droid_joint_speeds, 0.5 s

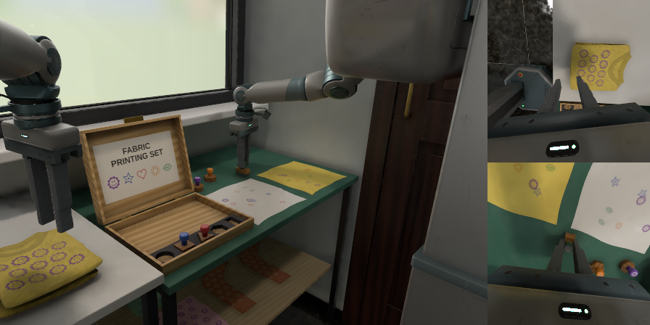R joints 47 23 -50 53 48 -80 6, 702 -300 54, 1 0 -100, -23 97 -1, 22. L joints 41 78 -68 122 68 -73 -29, 407 444 203, 0 -1 -100, 96 27 0, 40. Torso joints 857. Base. Camera -194 602 502, 66 -67 -33, -70 -71 3

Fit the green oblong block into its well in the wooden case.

[-0.12, 0.12, -0.04, 0.81, -0.01, -0.37, 0.59, 0.89, 0.00, 0.00, 0.00, 0.00, 0.00, 0.00, 0.00, 0.69, 0.001, 0.000, 0.000, 0.000]
